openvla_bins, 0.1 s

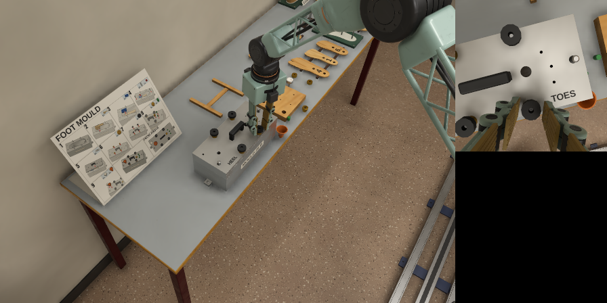R 115 -93 1395, -1 62 79, 86 -40 32, 39. Base. Camera 1187, 1 -62 -79

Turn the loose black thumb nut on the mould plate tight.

128 128 128 128 108 103 57 128 128 128
